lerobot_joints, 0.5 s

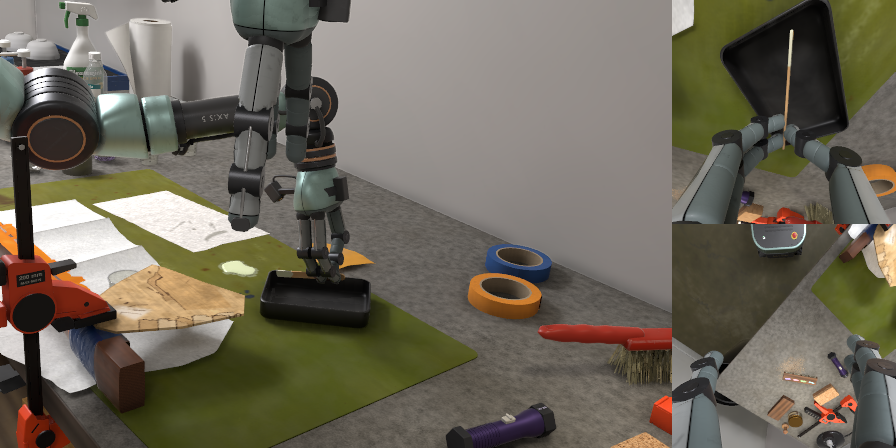R joints 105 -23 7 6 -110 -65, 633 16 359, 0 0 -100, 0 100 0, 126, tips 0 -75 146, 12 74 147, -12 74 147. L joints 54 30 43 -151 90 45, 659 493 70, 23 -13 -97, 41 91 -3, 0, tips 0 8 145, 12 -6 146, -12 -6 146. Torso joints 762. Camera 706 -471 512, -4 93 -36, 99 8 9
{"right_j1.pos": 104.6, "right_j2.pos": -23.3, "right_j3.pos": 6.6, "right_j4.pos": 6.0, "right_j5.pos": -109.9, "right_j6.pos": -65.4, "right_grip.pos": 100, "right_thumb_x.pos": 0.0, "right_thumb_y.pos": -74.9, "right_thumb_z.pos": 145.6, "right_index_x.pos": 11.5, "right_index_y.pos": 73.6, "right_index_z.pos": 146.7, "right_middle_x.pos": -11.5, "right_middle_y.pos": 73.6, "right_middle_z.pos": 146.7, "left_j1.pos": 53.6, "left_j2.pos": 29.9, "left_j3.pos": 43.1, "left_j4.pos": -150.6, "left_j5.pos": 90.3, "left_j6.pos": 45.0, "left_grip.pos": 0, "left_thumb_x.pos": 0.0, "left_thumb_y.pos": 7.9, "left_thumb_z.pos": 144.6, "left_index_x.pos": 11.5, "left_index_y.pos": -5.8, "left_index_z.pos": 146.3, "left_middle_x.pos": -11.5, "left_middle_y.pos": -6.0, "left_middle_z.pos": 146.2, "t1.pos": 761.7}

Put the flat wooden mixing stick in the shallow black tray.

{"right_j1.pos": 104.6, "right_j2.pos": -23.3, "right_j3.pos": 6.5, "right_j4.pos": 6.0, "right_j5.pos": -109.9, "right_j6.pos": -65.4, "right_grip.pos": 100, "right_thumb_x.pos": 0.0, "right_thumb_y.pos": -74.9, "right_thumb_z.pos": 145.6, "right_index_x.pos": 11.5, "right_index_y.pos": 73.6, "right_index_z.pos": 146.8, "right_middle_x.pos": -11.5, "right_middle_y.pos": 73.6, "right_middle_z.pos": 146.8, "left_j1.pos": 56.3, "left_j2.pos": 27.5, "left_j3.pos": 34.0, "left_j4.pos": -156.1, "left_j5.pos": 83.7, "left_j6.pos": 45.0, "left_grip.pos": 0, "left_thumb_x.pos": 0.0, "left_thumb_y.pos": 4.9, "left_thumb_z.pos": 143.6, "left_index_x.pos": 11.5, "left_index_y.pos": -2.8, "left_index_z.pos": 145.3, "left_middle_x.pos": -11.5, "left_middle_y.pos": -3.0, "left_middle_z.pos": 145.2, "t1.pos": 761.7}
